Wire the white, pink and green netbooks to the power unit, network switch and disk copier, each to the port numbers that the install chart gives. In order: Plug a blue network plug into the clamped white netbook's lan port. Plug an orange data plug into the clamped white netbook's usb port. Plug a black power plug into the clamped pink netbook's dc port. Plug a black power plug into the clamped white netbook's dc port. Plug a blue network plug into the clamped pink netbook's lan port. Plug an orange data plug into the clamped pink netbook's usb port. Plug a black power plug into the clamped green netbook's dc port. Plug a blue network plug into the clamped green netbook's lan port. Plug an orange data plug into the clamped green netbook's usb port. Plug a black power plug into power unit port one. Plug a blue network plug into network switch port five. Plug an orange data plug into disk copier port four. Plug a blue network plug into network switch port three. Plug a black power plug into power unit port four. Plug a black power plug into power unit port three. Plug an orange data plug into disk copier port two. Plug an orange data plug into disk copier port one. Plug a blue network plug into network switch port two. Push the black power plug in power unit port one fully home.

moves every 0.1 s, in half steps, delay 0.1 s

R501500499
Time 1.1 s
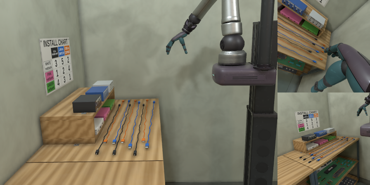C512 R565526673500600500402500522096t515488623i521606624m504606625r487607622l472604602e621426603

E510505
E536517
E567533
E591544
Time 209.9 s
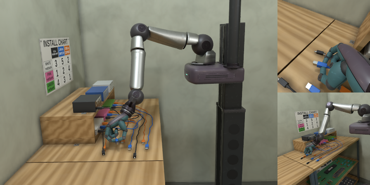C512 R472608517507587451401501488001t518534606i519557608m507544564r490541557l479540552e505490595

R509416573497544494500
R509422573497548494500
R509430571495548495500m500501500r499501499l500501499
R511438569495548495500
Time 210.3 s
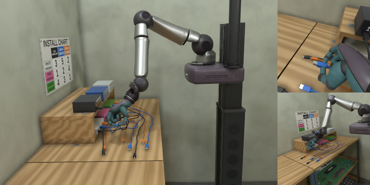C512 R473594529497586449401504512001t518534606i519557608m507545563r490542557l478541551e511475598

R510444567497548494500
R510450563497548494500
R509454561497548494500
R509456561497548494500e533454507
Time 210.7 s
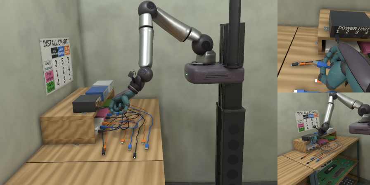C512 R473584540485585449408508539002t518534606i519557608m507545563r489542556l478542551e517463599

R509456561497548494500
R509456561497548492500
R510456563495546495500
R509458569495546495500
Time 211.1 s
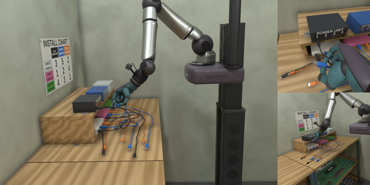C512 R474577550475585453423512563002t518534606i519557608m507545563r489542556l478542551e523456601

R508464580495546495500
R506470594497548492500
R507478608497546494500
R505486623497542494500
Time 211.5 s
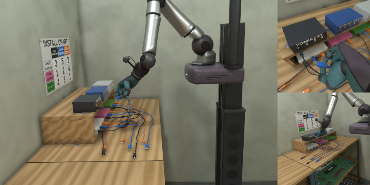C512 R475571563465584459443516581002t518534606i519557608m507545563r489542556l478542551e529449604

R504494633497538494500
R503498637497536494500
R503502639497536496500
R503502637497536496500
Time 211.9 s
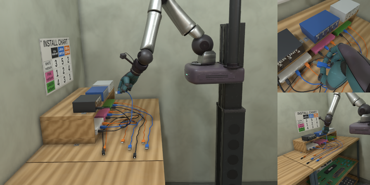C512 R475570584459585466464519591002t518534606i519557608m507545563r489542556l478542551e534445611

R503502637497536496500
R503500637497536494500e516494550
R502502631493534495500
R500504617485530496500
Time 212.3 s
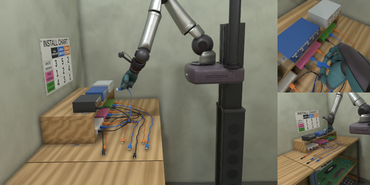C512 R475570607455585474485521596002t518534606i519557608m507545563r489542556l478542551e537443618

R497508596473524498500
R496510567463516498500
R495510543455510499500
R496512525454506501500
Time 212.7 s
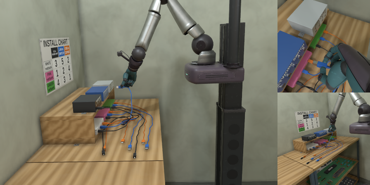C512 R474571625453583470500534594002t518534606i519557608m507545563r489542556l478542551e540443628

R494512515452504501500
R494512513452502503500
R494512511452502503500
R494514511452502503500
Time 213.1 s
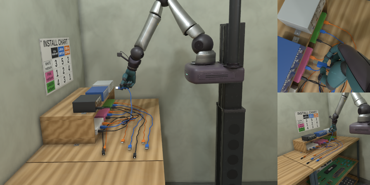C512 R472573627452572450503558581002t518534606i519557608m507545563r489542556l478542551e544446640

R493514509452502503500
R493512509452500503500
R493512507452500503500
R493512507452500503500
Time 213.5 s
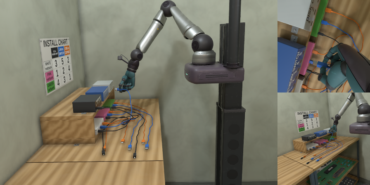C512 R471575628450555433503578562002t518534606i519557608m507545563r489542556l478542551e553461667

R493512507450502504500
R493512507450502504500
R493514505452502503500
R490514504454502503500
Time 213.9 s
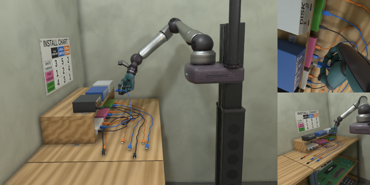C512 R469577629449534421502593538002t518534606i519557608m507545563r489542556l478542551e566487686

R488514502458500504500
R484514502464500504500
R482512501470500503500
R482508501478500501500
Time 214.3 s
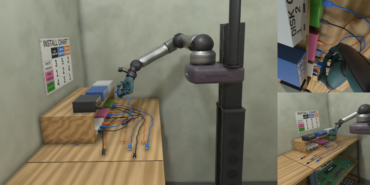C512 R467578630448512415501599513002t518534606i519557608m507545563r489542556l478542551e574510692

R488504500486500502500
hold
R500500498498500500500
hold
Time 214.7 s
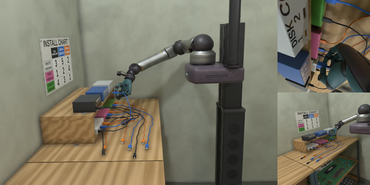C512 R464579630448503415500600503002t518534606i519557608m507545563r489542556l478542551e574520692

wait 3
R502498498
R501498496
hold
hold
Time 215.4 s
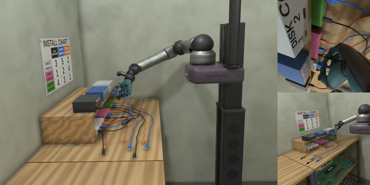C512 R464579630448503415500600503002t518534606i519557608m507545563r489542556l478542551e574520692

hold
R498498498499500496500
R491498497499502494500
R486498498498502490500
R486498498
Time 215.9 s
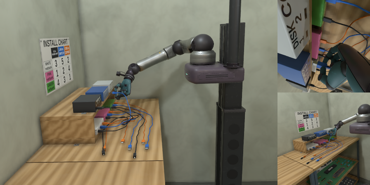C512 R463579630447503415503600503002t518534606i519557608m507545563r489542556l478542551e573519692

R486498500499500494500
R490498500
R490498498
R490500500
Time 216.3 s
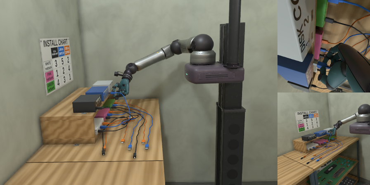C512 R461579630448505415506600502002t518534606i519557608m507545563r489542556l478542551e570518691

R490500500
R492500499e490496498
R494498499
hold
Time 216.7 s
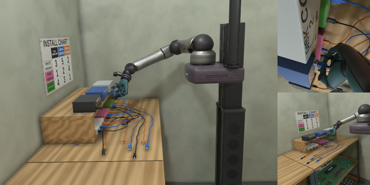C512 R459580630448505415506600502002t518535606i519557608m507545563r489542556l478542551e568519690

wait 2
R494496501t504525484i505477482l500500501
R492496501502500498500t505529478i507473476
R490496500t505530477
R490498500499500496500i507472475r500501500l501500500
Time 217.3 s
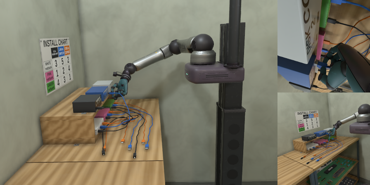C512 R459580630447505415506600502001t517535606i519557608m507545563r489542556l478542551e567518690

R490498500499500496500
R488496500
R486496500500500498500
R484496502500502498500
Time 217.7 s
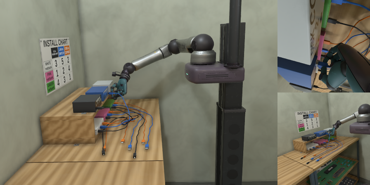C512 R458579630448506415509600502001t516536606i518559609m507545563r490543556l478542551e565517690

R484498502499502496500
R482498503t507527479i508470474
R482498503502500498500
R480498503502500498500
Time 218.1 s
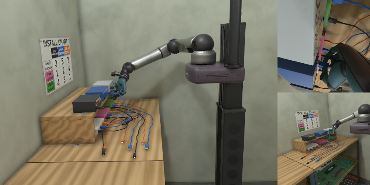C512 R457579630448507415511599501000t514537605i518559609m507545563r490543556l478542551e564517689

hold
R484498502
hold
hold
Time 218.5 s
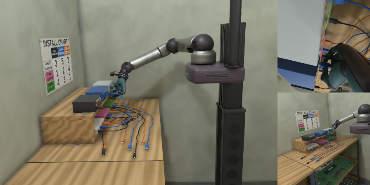C512 R456579630448508415513599502000t512538605i518559609m507545563r490543556l478542551e562516689

hold
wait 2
R488498502t511527480i508470473
R488498502501500504500
hold
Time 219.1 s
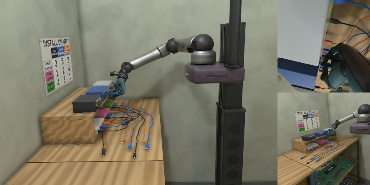C512 R455579630448508415513599502000t513538605i518559609m507545563r490543556l478542551e562516689

R486500502499500506500
hold
R484500504501502506500
Rt509527479i508470475
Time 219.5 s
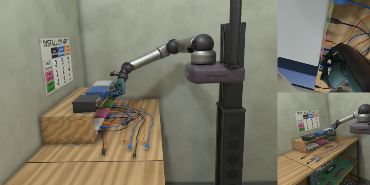C512 R455579630448507415511599501000t513538605i518559609m507545563r490543556l478542551e562517689

R483500505
hold
R483500505500500500500
R482500503500500498500
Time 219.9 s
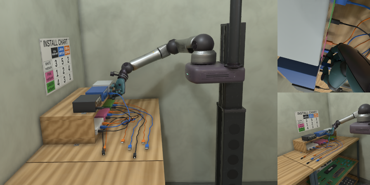C512 R455579630448507415510600502000t512538605i518559609m507545563r490543556l478542551e562517689

R481500505
R481500505500502498500
R481500505500502498500
hold
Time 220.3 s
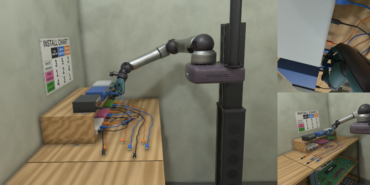C512 R454579630448507415512599501000t511538605i518559609m507545563r490543556l478542551e561517689

R483500505502500498500
hold
hold
hold
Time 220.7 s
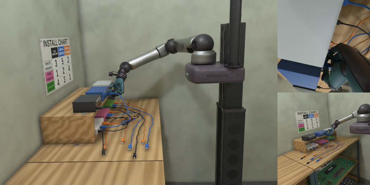C512 R454579630448509415514599502000t511538605i518559609m507545563r490543556l478542551e560516688

hold
R496500501t509522484i506474480
R502498498500500500500t503509495i502488494
Rt500499500i500501500
R504498497t500497500i500503500
R512498496504500501500t500495500i500506500
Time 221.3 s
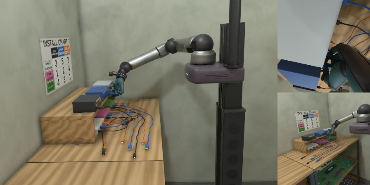C512 R454579630448509415514599502000t511537605i518559609m507545563r490543556l478542551e560516688

R521498495510500502500t503492502i499506499m500499505r500500503l500500502
R529498493514500502500t505495501i500503499m500499506r500498506l501498505
R533498493518498499500t505497501i500500499m500500506r500499504l500499503
R533498493520498499500m499500506r500498505l501498505
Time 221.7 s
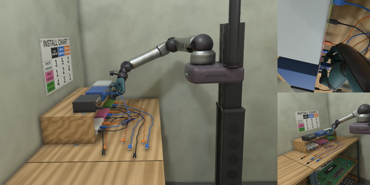C512 R456579630448512416514599506010t513530606i517566608m507544567r490542559l478541553e562513689

R531498493520498499500t502500500m499499505
R525498494524498500500i500499500m500499504r500498503e495434493
R517498495531498501500r500500502l500500502e483418484
R512498496538498500500m500500501r500500502e465400471
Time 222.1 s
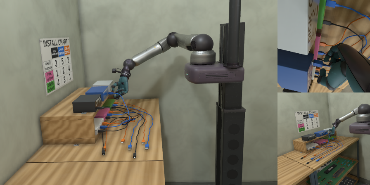C512 R461580629449522417514597517009t517530606i518565608m506543573r490540564l479539558e563504689

R508498497542498500500e455390458
R508496499544498499500e447382443
R508496499547498501500e443380430
R508496497549496501500e436380415
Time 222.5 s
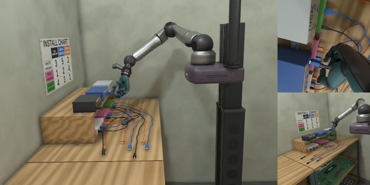C512 R462580629450540424513591539009t517530606i518564608m506543574r490540566l478539559e557487683

R506496497549496501500e432386399
R506496497546498499500
R506496497547498501500
R508494497547498501500
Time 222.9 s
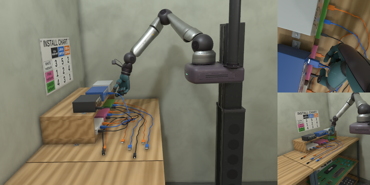C512 R463581630451560436512577563009t517530606i518564608m506543574r490540566l478539559e546468668

R510490496549498501500
R512482498549498501500
R514476498549498501500
R516470498549498501500
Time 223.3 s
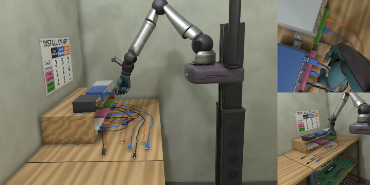C512 R465580630452575454510557582009t517530606i518564608m506543574r490540566l478539559e537454645

R516468498549498501500
R516468498547498501500
R516468498547498501500
R516472498546498499500
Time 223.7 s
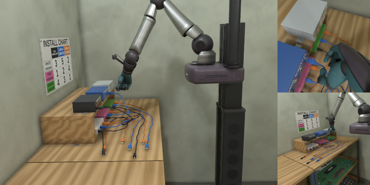C512 R467576630452584476509532594009t517530606i518564608m506543574r490540566l478539559e534449631

R512476498544498499500
R500490500536498500500
R488504502529498502500
R480516503516500502500
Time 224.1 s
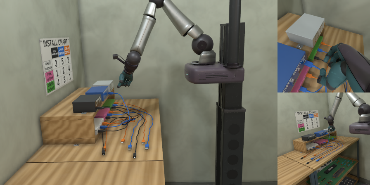C512 R469572631452588497507507599009t517530606i518564608m506543574r490540566l478539559e531448622

R482520503
R488514502
hold
hold
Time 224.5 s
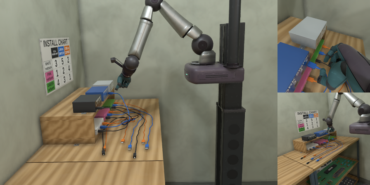C512 R465575631452587503507500600009t517530606i518564608m506543574r490540566l478539559e526453620

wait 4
R501500504
hold
hold
R502498502
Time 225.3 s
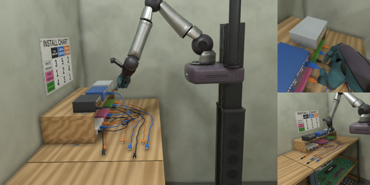C512 R465575632451587503507500600009t517530606i518564608m506543574r490540566l478539559e526453620

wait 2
R500506500500502502500
R496514501
R492520499501504504500
R490520502501504504500
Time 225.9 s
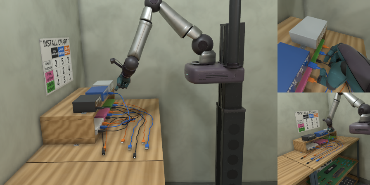C512 R465576632451587504508500600009t517530606i518564608m506543574r490540566l478539559e525454620

R492520501501504504500
R492520501501504504500
R492520499501504504500
R494518499501504504500
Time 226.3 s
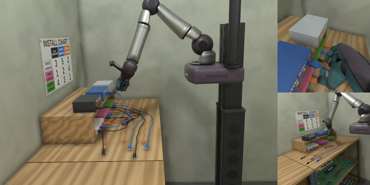C512 R463579632449586505510500600009t517530606i518564608m506543574r490540566l478539559e522458619

R496512499
hold
R500500502
hold
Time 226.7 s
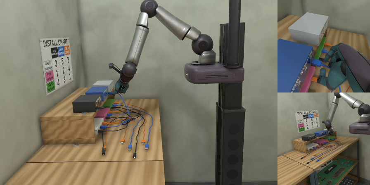C512 R461582631448585506512500599009t517530606i518564608m506543574r490540566l478539559e520460618

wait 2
Rt500505501i500495500
hold
Ri501495500
Ri501494500
